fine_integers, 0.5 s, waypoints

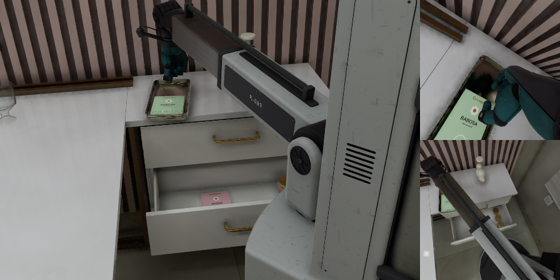R 737 -263 389, -22 37 -91, 47 -78 -42, 15, tips 17 24 104, 17 72 105, 6 36 87, -9 31 78, -18 32 70. Camera -238 728 1011, 54 -66 -52, -78 -62 -3
73741,-26256,38946,-26147,-7262,1559,1482,1723,2397,10390,1714,7156,10482,615,3602,8667,-857,3106,7827,-1808,3238,7019

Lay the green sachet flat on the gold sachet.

73567,-26123,39910,-26307,-7312,1480,2050,1623,1897,10590,1614,7656,10482,606,3568,8653,-861,3099,7794,-1822,3263,6984
